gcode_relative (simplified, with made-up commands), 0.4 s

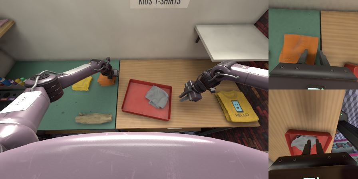R 421 -301 141, -2 31 -95, -100 0 2, 16. L 676 174 49, 47 -2 -88, -5 -100 0, 39. Base. Head 0 60. Camera 124 -1 762, 50 0 -86, 0 -100 0

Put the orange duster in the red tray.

T2 G91 G1 X4.4 Y-0.1 Z-23.1 A0.1 B0.1 C-0.6 S39.3
